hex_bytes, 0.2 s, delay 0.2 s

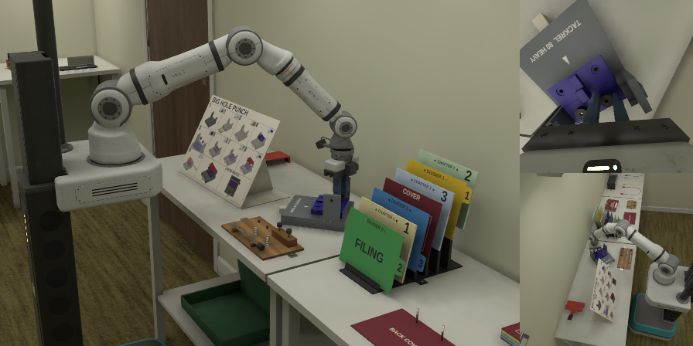R 244 781 1951, 0 100 0, 69 0 72, 22. Base. Camera 850, 0 34 94, 100 0 0

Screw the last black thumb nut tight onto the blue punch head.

80080080E80C7EECF4D6F800800800
